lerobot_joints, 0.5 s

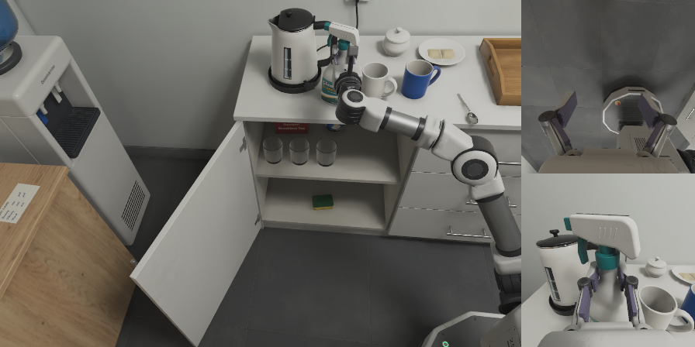R joints 153 24 52 69 69 -98, 570 -712 991, 11 -99 3, -99 -11 -1, 29. L joints 157 0 75 0 -81 0, 563 247 716, 0 0 -100, 0 -100 0, 96. Torso joints 109. Camera 612 232 1672, 15 -59 -80, -99 -13 -9
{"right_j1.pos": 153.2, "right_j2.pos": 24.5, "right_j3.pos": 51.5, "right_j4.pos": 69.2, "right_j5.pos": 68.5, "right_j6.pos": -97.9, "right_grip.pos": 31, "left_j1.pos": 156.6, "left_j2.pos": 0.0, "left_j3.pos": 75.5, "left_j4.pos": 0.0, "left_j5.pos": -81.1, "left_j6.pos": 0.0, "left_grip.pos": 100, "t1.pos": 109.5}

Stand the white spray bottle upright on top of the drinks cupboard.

{"right_j1.pos": 153.2, "right_j2.pos": 24.5, "right_j3.pos": 51.5, "right_j4.pos": 69.3, "right_j5.pos": 68.5, "right_j6.pos": -98.1, "right_grip.pos": 43, "left_j1.pos": 156.6, "left_j2.pos": 0.0, "left_j3.pos": 75.4, "left_j4.pos": 0.0, "left_j5.pos": -81.1, "left_j6.pos": 0.0, "left_grip.pos": 100, "t1.pos": 109.6}
